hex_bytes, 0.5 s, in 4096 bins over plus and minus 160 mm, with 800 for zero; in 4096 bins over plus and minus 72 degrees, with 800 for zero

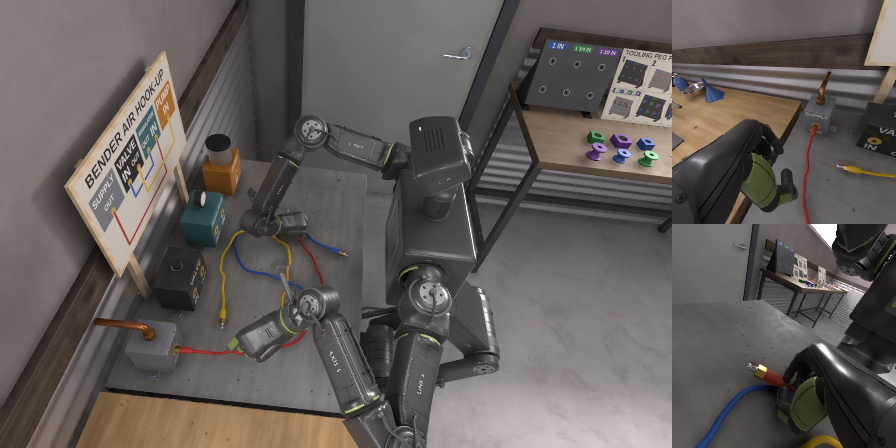R -41 1032 839, 6 93 37, 93 -18 32, 0, tips 18 36 106, 19 54 107, 7 44 70, -10 40 62, -20 39 56. L -114 859 390, -28 90 33, 76 0 65, 12, tips 17 -27 107, 17 -66 108, 6 -44 74, -10 -40 66, -22 -39 60. Base. Camera 1911, 7 76 64, 100 -9 0

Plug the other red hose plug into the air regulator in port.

8A281A62A87D81677CFFF7F47B98377ED8358388018027BC8038097C27F48077DF800800800800800800DE4800800800800800800800800800800800800800800800800800800
